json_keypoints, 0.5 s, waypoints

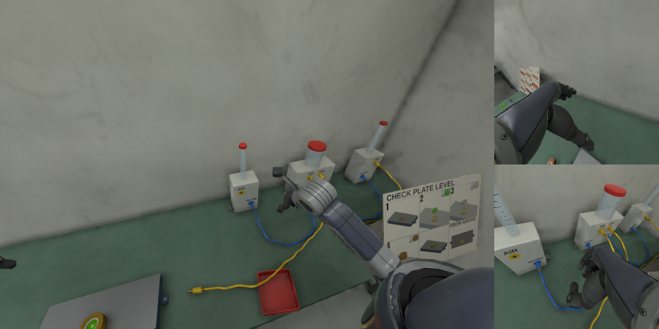R 474 -274 169, 25 33 -91, 66 -75 -9, 16, tips 17 25 107, 17 69 108, 7 43 74, -10 40 66, -21 39 59. L 444 413 315, 47 -12 -87, -62 -75 -23, 96, tips 15 12 123, 21 -106 124, 4 -106 125, -13 -107 122, -28 -104 102. Base. Camera 120 -35 664, 76 -23 -61, -30 -95 0
{"right": {"points": [444.0, -313.8, 278.3, 462.3, -260.3, 170.9, 486.4, -287.5, 167.6], "thumb": [17.1, 24.7, 106.9], "index": [16.9, 69.2, 107.8], "middle": [6.5, 43.1, 74.1], "ring": [-10.0, 39.9, 65.9], "little": [-21.1, 39.0, 59.2]}, "left": {"points": [387.2, 427.2, 419.9, 407.4, 369.8, 301.3, 479.7, 456.3, 328.5], "thumb": [15.0, 12.0, 123.1], "index": [21.1, -105.7, 124.2], "middle": [4.0, -106.2, 125.3], "ring": [-12.5, -106.9, 121.5], "little": [-28.1, -104.4, 102.2]}, "base": [0.0, 0.0, 0.000]}

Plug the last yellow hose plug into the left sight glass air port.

{"right": {"points": [440.7, -304.5, 282.4, 459.0, -251.4, 174.8, 483.4, -278.9, 171.7], "thumb": [17.0, 23.9, 106.9], "index": [16.7, 69.1, 107.8], "middle": [6.5, 43.4, 73.6], "ring": [-10.1, 39.9, 65.9], "little": [-20.8, 39.0, 59.2]}, "left": {"points": [383.1, 438.2, 417.4, 403.8, 379.7, 299.5, 475.9, 466.5, 326.1], "thumb": [15.0, 11.9, 123.1], "index": [21.1, -105.6, 124.2]}, "base": [-46.0, 107.0, -0.004]}
